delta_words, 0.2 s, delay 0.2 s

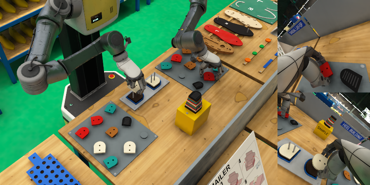R -16 947 903, 0 100 0, 73 0 -69, 49, tips 13 17 134, 26 83 135, 7 82 135, -12 47 60. L 348 1013 1036, 0 100 0, -100 0 6, 48, tips 13 -18 134, 26 -82 136, 7 -83 135, -11 -44 69. Base. Camera 1837, 0 74 67, 100 0 0

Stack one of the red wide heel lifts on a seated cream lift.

R right 1 down 24 close 15t500521496i499489498m499490497r500500500 L right 1 close 15t501479496i499511498m500510497r500500495 B500500500
